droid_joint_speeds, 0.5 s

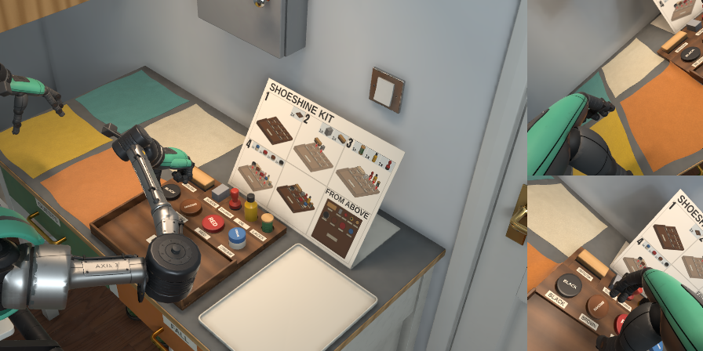R joints 80 30 -77 105 42 -82 65, 532 -11 129, 1 0 -100, 99 13 1, 56, tips 15 11 125, 24 82 126, 6 82 125, -10 40 66, -22 39 59. L joints 13 39 24 143 49 -112 19, 379 316 213, 0 0 -100, -100 0 0, 96, tips 15 12 123, 21 -106 124, 4 -106 125, -13 -107 122, -28 -104 102. Torso joints 241. Base. Camera -111 -1041 1172, 51 57 -65, 74 -67 1

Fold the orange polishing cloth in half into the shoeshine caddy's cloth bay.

[0.00, 0.02, 0.00, 0.01, 0.00, 0.01, -0.01, 0.42, 0.000, 0.000, 0.000, 0.000, 0.000, 0.000, 0.000, 0.000, 0.000, 0.000, 0.000, 0.000, 0.000, 0.000, 0.000, 0.02, 0.01, -0.03, 0.00, -0.01, -0.01, 0.02, 0.00, 0.000, 0.000, 0.000, 0.000, 0.000, 0.000, 0.000, 0.000, 0.000, 0.000, 0.000, 0.000, 0.000, 0.000, 0.000, 0.000, -0.073, 0.152, 0.000]
